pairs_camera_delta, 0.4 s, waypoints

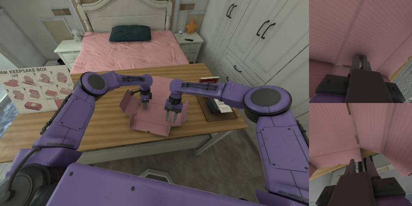R 98 100 675, -11 87 48, 97 20 -15, 34. L -69 27 807, -6 78 63, 10 63 -77, 12. Base. Head 10 53. Camera 681, 0 -60 -80

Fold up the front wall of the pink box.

R: position x=-25 y=-6 z=-42 rotation rx=+10.0 ry=-10.1 rz=-10.6 | L: position x=-2 y=+7 z=+3 rotation rx=-0.8 ry=-0.6 rz=+0.4 grip=+1 | base forward=+0 left=+0 turn_left=+0.0 | head pan=+0.1 tilt=+0.0
